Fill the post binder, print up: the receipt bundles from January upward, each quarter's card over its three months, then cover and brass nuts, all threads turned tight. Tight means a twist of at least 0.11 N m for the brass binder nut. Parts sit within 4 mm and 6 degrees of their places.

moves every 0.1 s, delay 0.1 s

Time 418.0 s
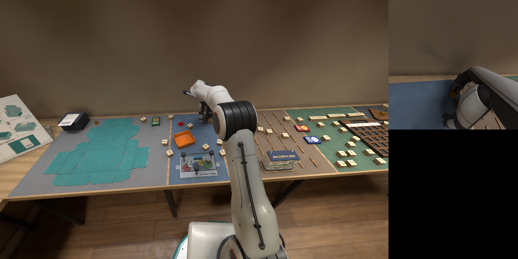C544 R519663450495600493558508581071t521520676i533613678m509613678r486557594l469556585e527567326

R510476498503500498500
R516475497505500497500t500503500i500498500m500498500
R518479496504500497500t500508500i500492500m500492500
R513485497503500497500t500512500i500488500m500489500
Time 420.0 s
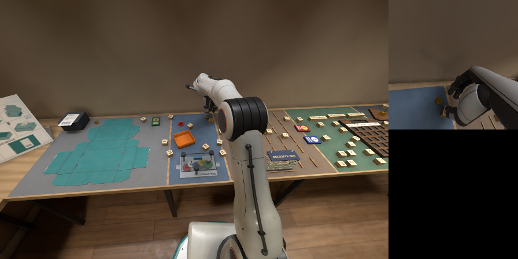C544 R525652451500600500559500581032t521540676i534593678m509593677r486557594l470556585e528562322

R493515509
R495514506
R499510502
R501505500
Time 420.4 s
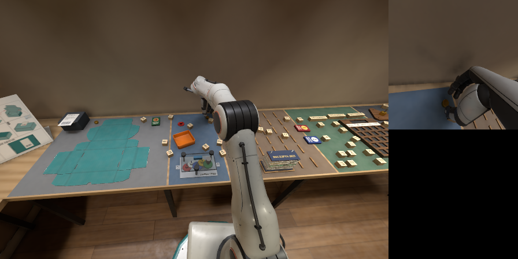C544 R523658454500600499558500581032t521540676i534593678m509593677r486557594l470556585e527567326

hold
hold
hold
hold
R500507499
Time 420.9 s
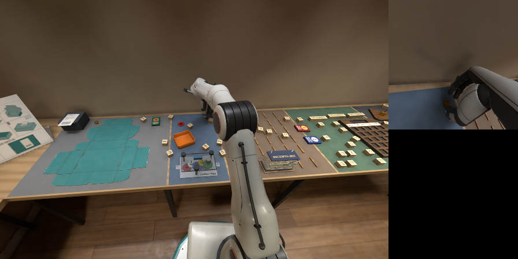C544 R523659454500600500558500581032t521540676i534593678m509593677r486557594l470556585e527567326

R500514499
R500516499
R500511499
R501505499
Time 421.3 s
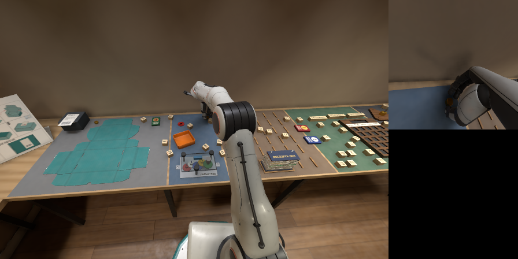C544 R523665454500600500558500581032t521540676i534593678m509593677r486557594l470556585e527569327

R501501499
hold
Rt500502501i500496500m500498501
Rt500504501i500493500m500496501
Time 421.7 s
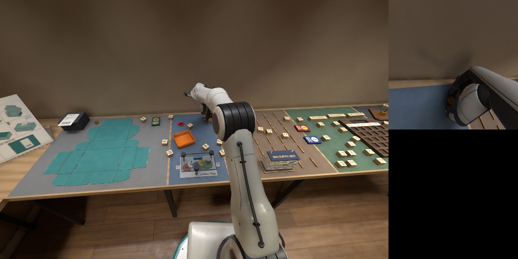C544 R523666454500600500559500581031t521540676i534593678m509592678r486557594l470556585e527569327

Rt500505500m500495500
Rt500506500i500493500m500494500
Rt500505500i500493500m500494500
Rt500504500i500493500m500495500
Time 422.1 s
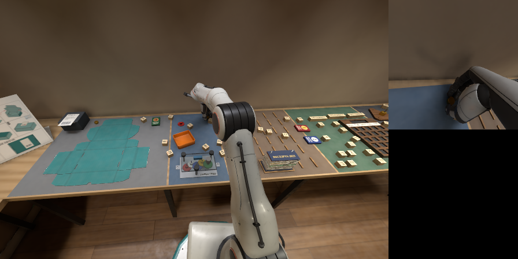C544 R523666454500600500558500581018t521546677i534584679m509585678r486557594l470556585e527569327

Rt500500499i499498499m500494499
Rt501505499i499497499m500498499r500500499
Rt501511497i499495498m500497498r500500496l501500497
Rt502515496i499494498m500497498l501501496
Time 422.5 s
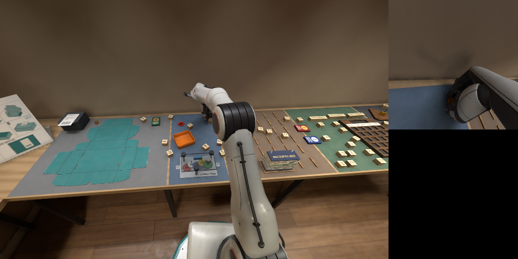C544 R523666454500600500559500581016t521546677i534582679m509583678r486557593l470556584e527569327

Rt501511497r500500496
Rt501509498r500500496l501501496
Rt501509498r500500496
Rr500501496l500501497
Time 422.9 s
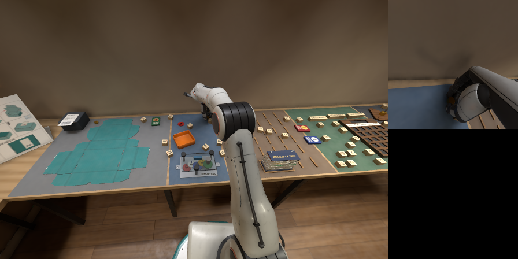C544 R523666454500600500559500581015t521547677i534582678m509584678r486557587l470557579e527569327

Rt501510497r500501496l500501497
Rt501511497r500501496l500501497
R500497499r499501496l500501497
R500494499m500495498r499501497l500501497
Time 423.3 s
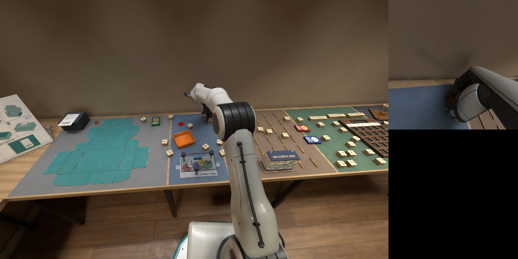C544 R523666454500600500559500581015t521547677i534582678m509584678r486558583l470558575e527569327

R501490499t502511497i498493498r499501497
R501486499r500502498l500501498
R501479499t502512497
R501473499r500502499
